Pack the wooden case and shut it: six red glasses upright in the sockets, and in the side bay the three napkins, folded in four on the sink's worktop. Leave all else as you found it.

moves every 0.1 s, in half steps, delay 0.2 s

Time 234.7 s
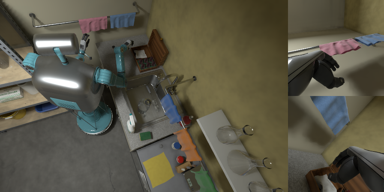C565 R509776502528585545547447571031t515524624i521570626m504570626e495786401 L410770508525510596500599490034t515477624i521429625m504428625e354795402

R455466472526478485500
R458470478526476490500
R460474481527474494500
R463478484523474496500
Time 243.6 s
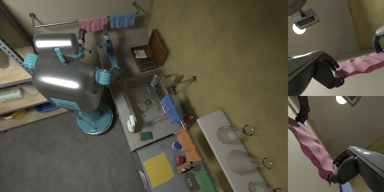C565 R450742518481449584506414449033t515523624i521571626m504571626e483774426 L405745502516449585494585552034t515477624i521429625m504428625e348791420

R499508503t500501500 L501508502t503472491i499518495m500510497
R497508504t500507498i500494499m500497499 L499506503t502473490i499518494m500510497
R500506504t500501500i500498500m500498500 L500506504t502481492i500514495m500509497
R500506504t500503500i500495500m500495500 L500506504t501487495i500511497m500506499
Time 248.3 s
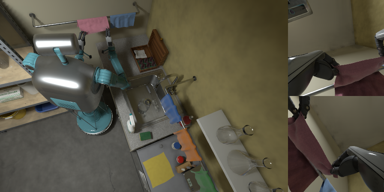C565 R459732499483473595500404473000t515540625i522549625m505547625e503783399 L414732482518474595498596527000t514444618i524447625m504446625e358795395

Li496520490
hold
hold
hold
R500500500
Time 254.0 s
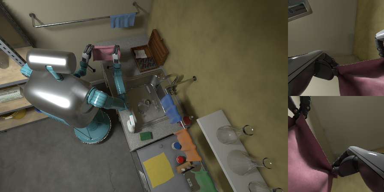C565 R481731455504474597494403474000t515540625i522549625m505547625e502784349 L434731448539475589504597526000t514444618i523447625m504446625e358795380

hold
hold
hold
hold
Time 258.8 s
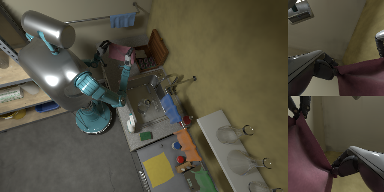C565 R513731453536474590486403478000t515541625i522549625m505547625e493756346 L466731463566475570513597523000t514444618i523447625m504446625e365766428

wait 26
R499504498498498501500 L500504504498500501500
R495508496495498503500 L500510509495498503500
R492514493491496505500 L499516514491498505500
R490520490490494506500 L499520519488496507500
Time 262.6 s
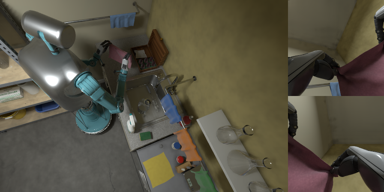C565 R507744449533499594500400499000t515541625i522550625m505546625e489757333 L465745474569500573500600501000t514444618i523447625m504446625e361766425

R482530501487514510500 L493528520487514510500
R485526502489512509500e461512499 L495524516489512509500
R487522501490510506500 L495520516490508506500
R489518501491508505500 L496518514491506505500
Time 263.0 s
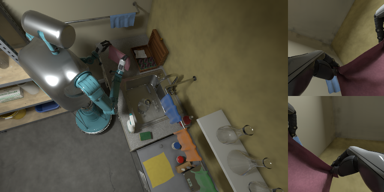C565 R503752449542512590508401509000t516542625i522550626m505546625e478762332 L464752479575513565491599491000t514444618i523447625m504446625e355766429

R494514501493506504500 L498514508493506504500
R494510501497504502500 L498510505
R496506500498502501500 L500504504498502501500
hold
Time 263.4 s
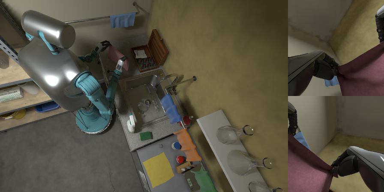C565 R501756449547519586513402515000t516542625i522550626m505546625e472764332 L463756481578520559487598485000t514444618i523447625m504446625e353765432

L500500500
hold
hold
hold
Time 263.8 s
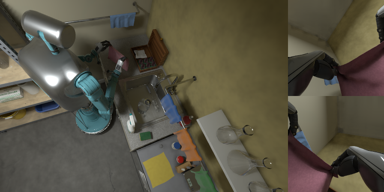C565 R500757449547520586513402516000t516542625i522550626m505546625e471764332 L463757482578520559487598484000t514444618i523447625m504446625e353765432

hold
hold
hold
hold
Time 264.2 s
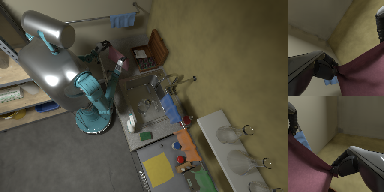C565 R500757449547520586513402516000t516542625i522550626m505546625e471764332 L463757481578520559486598484000t514444618i523447625m504446625e353765432

hold
hold
hold
hold
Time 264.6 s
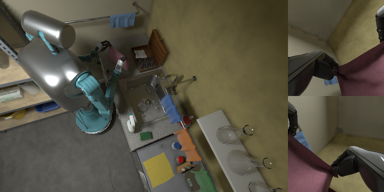C565 R500757449547520586513402516000t516542625i522550626m505546625e471764332 L463757481578520559487598484000t514444618i523447625m504446625e353765432

hold
hold
hold
hold
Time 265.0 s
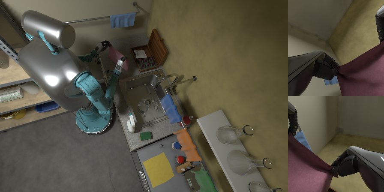C565 R500757449547520586513402516000t516542625i522550626m505546625e471764332 L463757481578520559487598484000t514444618i523447625m504446625e353765432

R498506497499500503500 L496504497499500503500
R496512493497500504500 L494512494
R496520493496500505500 L494520494497500504500
R499528498496500505500 L496528497496502505500
R507532508494500506500 L506532506494502506500
R514530517494500506500 L514532517492500507500
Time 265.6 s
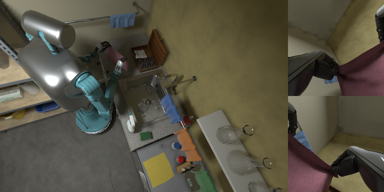C565 R500759448547523585515403517000t516542625i522550626m505546625e470764331 L462759481578522558485597483000t514444618i523447625m504446625e352765431

R523524524492500507500 L522526527492500507500
R525518529492500507500 L525518529493500504500
R526514531494500506500 L526514531493500504500
R527514533494500506500 L527512533494500506500e529498518
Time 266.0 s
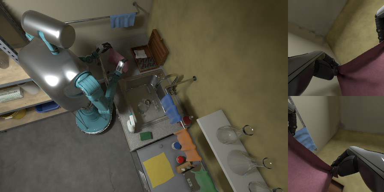C565 R503766452545529584520405522000t516542625i522550626m505546625e471764336 L466766484577529557480596478000t514444618i523447625m504446625e356765433

R528516530493500504500 L526514531494500506500e528498521
R527518528493500504500 L525518529492500507500e528498517
R524520528492500507500 L524520528492500507500
R523524526492500507500 L524522528492500507500
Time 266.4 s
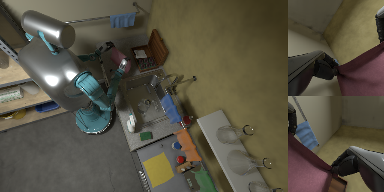C565 R508769458544534583523406526000t516542625i522550626m505546625e472764341 L471769490576533555478594475000t514444618i523447625m504446625e360765437

R521528525492500507500 L521528525492500507500
R520530523492500507500 L520532523493500508500
R519532522492500507500 L519532522495500507500
R518534520492500507500 L518534520494500506500
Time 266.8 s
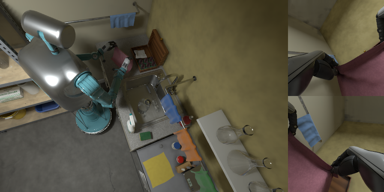C565 R513774463543540581527409530000t516542625i522550626m505546625e475763347 L476774496575540553473591469000t514444618i523447625m504446625e366764440

R518534520492500507500 L518534520492500507500
R515536519492500507500 L517534518492500507500
R514534517494500506500 L514534517494500506500
R513530516496500505500 L513532516494500506500
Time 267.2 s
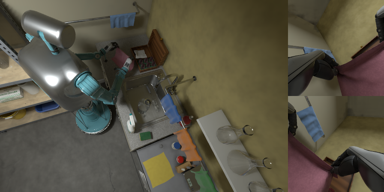C565 R517782468541546579531412535000t516542625i522550626m505546625e477762353 L479782500573545552469589465000t514444618i523447625m504446625e372762443

R511528512495500503500 L511526512
R509524509495502503500 L509522509495500503500
R507516508 L507518508
R503512505497500504500 L504512507497500502500
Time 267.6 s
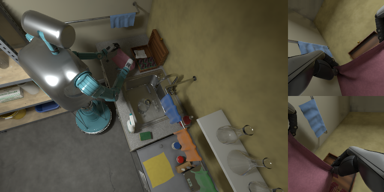C565 R519789471539550577534414539000t516542625i522550626m505546625e479760359 L482788503571550550466586462000t514444618i523447625m504446625e377761446

R502506503 L502506503499500503500
L500502500
hold
hold
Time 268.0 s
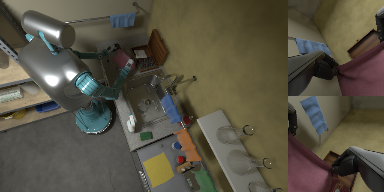C565 R520791472538552576535415540000t516542625i522550626m505546625e479759361 L483791505570552549465585460000t514444618i523447625m504446625e379760448

R497504495498500501500 L496504497498500501500
R491508489497500502500 L492508493495500503500
R486512483493500504500 L484512488494500506500
R480514481492500507500 L481516486492500507500
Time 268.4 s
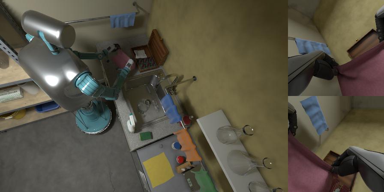C565 R520792472538553576536416541000t516542625i522550626m505546625e479759361 L483792504570553548464584460000t514444618i523447625m504446625e379760447

R477518479492500507500e481512474 L479522482490500508500
R477524476490500508500 L479524482489498509500
R477528476489500509500 L480526484489498509500
R478528478490500510500 L480528484489500509500
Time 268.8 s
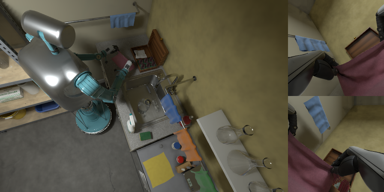C565 R515796467536559573539420545000t516542625i522550626m505546625e475762356 L479796501567559545460580455000t514444618i523447625m504446625e375762443

R479532479490500508500 L481530486490500508500
R480532481490500508500 L482532485490500508500
R482534480490500508500 L483534486490500508500
R482534480490500508500 L483534486491500509500
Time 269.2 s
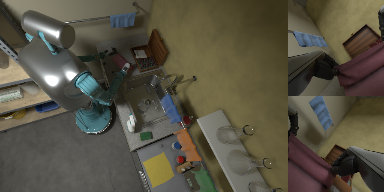C565 R511802463532566568544426551000t516542625i522550626m505546625e469764352 L474802497563566540456573448000t514444618i523447625m504446625e372764437

R484532484492502507500 L485532490493500508500
R487530484492500507500 L488530491492500507500
R490528487494500506500 L489526492494500506500
R491524489496500505500 L492522493496500505500
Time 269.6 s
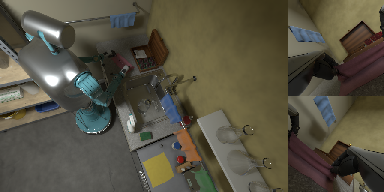C565 R507809459528572564548432555000t516542625i522550626m505546625e464765350 L471809494559572536451568444000t514444618i523447625m504446625e371765433

R493518492 L493516495
R496512493497500502500 L495512496498500501500
R500506496
hold
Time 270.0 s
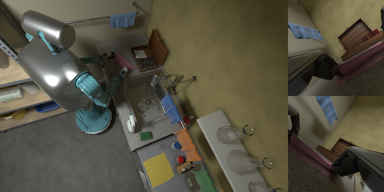C565 R505814457526574562550435557000t516543625i522550626m505546625e463765349 L469814492557575534450565443000t514444618i523447625m504446625e371765432

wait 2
R501500502
Rt503529486i496479490m500492495 L500498504t504491495i496517492m501509495
R504496503t501512494i498496498m500503498 L503496505t502505501i497506496m501501497
R506494506t500492499i499509499m500517501 L504494507t501523506i498493500m500491500
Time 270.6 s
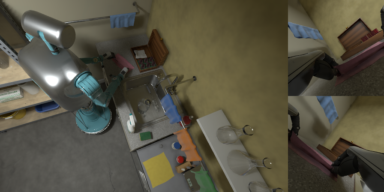C565 R505814456526575561550436558000t516543625i522550626m504546625e463766349 L469814492557575534450564442000t514444618i523447625m504446625e371765433

R506492506t500484500i499514500m501520502 L504494507t501529507i499487501m500489500
R506494506t500481501i499516499m501519501 L504494507t502534508i499485501m500487501
R504494507t500487501i500512500m501509500 L506494503t502537507i497486500m501487501
R504494507t500496500i500504500m500503499 L506492503t501512501i498495499m501496500
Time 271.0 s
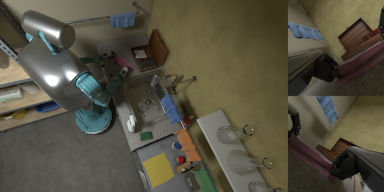C565 R506813457526575561550436558011t515534624i521560625m504562626e463765350 L470813494557575534450564442004t514458621i523439625m504439625e372765433

R503494505m500499500 L506492506t499500500i499501500
R501494502 L501496502t499495500m500502500
R498496497 L498498497t499495500
R490500490 L491500489t500497500
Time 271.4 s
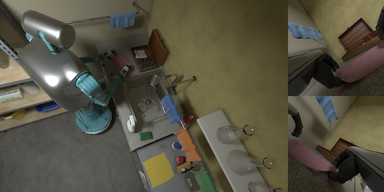C565 R507812458526575561550436558025t515527624i521567625m504567625e462765351 L471812495557575534450564442030t515477625i521432625m505432625e373765432

R484498484 L486498483
R481496478 L481496478
R479494475e480502472 L477494476
R479494475e480502472 L477494476
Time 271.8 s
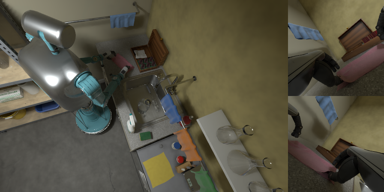C565 R504812456526575561550436558025t515527624i521567625m504566625e459766349 L469812492557575534450564442025t515473625i521434625m504433625e371765430

R481492478e474502478 L483492477
R486494487e477502488 L490492485
R494496494e490500494 L494496494
Re499500498
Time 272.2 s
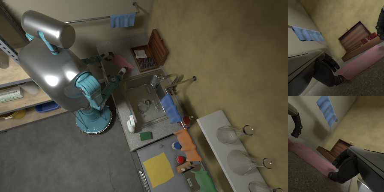C565 R500810451526575561550436558025t515527624i521567625m504566625e454766344 L465810487557575534450564442024t515473625i521434625m504433625e368766422

hold
hold
R494498494503500498500m500501500 L495498496503500496500e482500517
R490496487508500493500t500499500i500501500 L489498488506500494500t500501500i500499500e462500530
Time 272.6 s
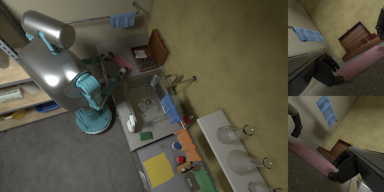C565 R500810451526575561550436558025t515527624i521567625m504566625e453766343 L464810487557575534450564442024t515473625i521434625m504433625e367766421

R487490477510500490500 L480494481511500491500e453498535
R487480468514500488500t500498500i500502500m500502500 L476486477516500487500t500502500i500498500m500498500
R490460462519500485500 L477470474520500482500
R499440457521500484500t500498500i500503500m500503500 L479452475522500478500t500502500i500498500m500497500
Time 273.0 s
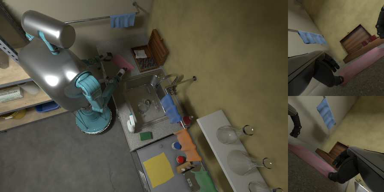C565 R498808447530570565547430554026t515526624i521567625m504567625e458766338 L462809484560570538453570446025t515473625i521433625m504433625e361766425

R509426458519498485500t500498500i500502500 L484432479526500477500t500502500
R519416460517496486500t500498500i500502500m500503500 L490416487528502476500i500498500
R527414462517496489500t500498500i500502500 L502406495526502477500i500499500
R531414465515496490500t500497500i500502500m500502500 L507404501526502477500t500501500i500499500
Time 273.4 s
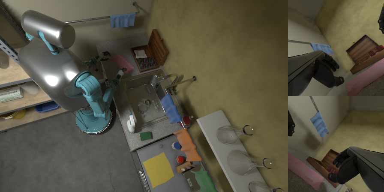C565 R499794439536557574538419544031t515524624i521570625m504570625e463764327 L458796480570552549465585460030t515475625i521431625m504430625e352765429

R532412466514494488500i500502500 L510402501526502477500
R532412466514494488500t500497500i500502500m500502500 L509402504526502477500t500501500i500499500m500499500e500496530
R530418467513496490500 L509406504524502477500e504496532
R526424469513496490500t500498500i500502500m500502500 L509416504522502481500t500501500
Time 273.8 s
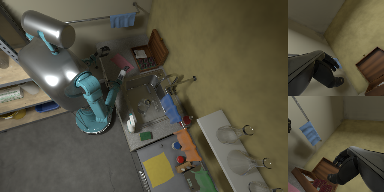C565 R505775432537546581529412537036t515521624i521572625m504572625e469760316 L459775480578530555480595477032t515476624i521430625m504430625e350764432

R522434474511496491500e538472470 L509426504518502483500
R518448479510496492500m500501500e533474477 L506440503516502484500
R515460485506498494500e524482485 L504454503512502489500
R510472490505500497500 L504468503508500493500
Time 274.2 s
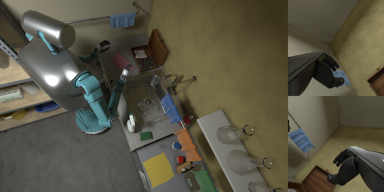C565 R510760426537537585523407530040t515520624i521574625m504574625e477754308 L461757481581510557493599492033t515477624i521429625m504429625e351764437

R504484495503500498500 L501482502504500495500
R502494499
hold
hold
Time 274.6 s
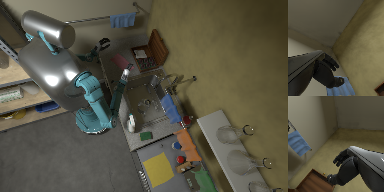C565 R512755424537533587520406527040t515519624i521574625m504574625e480751305 L462751481582503557498600497033t515477624i521429625m504429625e352763440

B500501501
B506507510
B515518527
L499504507500500500500 B524530543
B530538554
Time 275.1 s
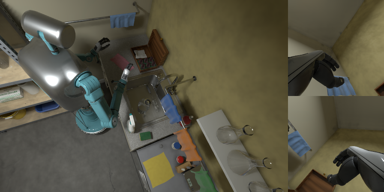C565 R511754425537533587520406527040t515519624i521574625m504574625e481751307 L460751482581503558498600497033t515477624i521429625m504429625e351763441

B532541557
B529538552
B522529540
B513516524
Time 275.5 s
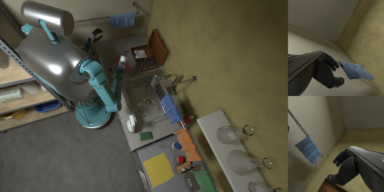C565 R498755462523533591516406530040t515519624i521574625m504574625e486751339 L439751510571503570498600497033t515477624i521429625m504429625e338763451

hold
hold
hold
L500500500
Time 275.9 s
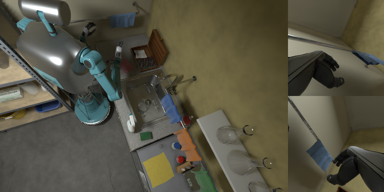C565 R488755480515533593513406532040t515519624i521574625m504574625e487751356 L426751523566503575499600497033t515477624i521429625m504429625e330763456

hold
hold
hold
hold
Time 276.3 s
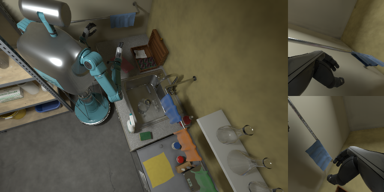C565 R489755478516533593513406531040t515519624i521574625m504574625e487751355 L427751522566503575499600497033t515477624i521429625m504429625e330763455

R499502503
R499504507496498497500
R502508512493496495500
R505514518486492492500
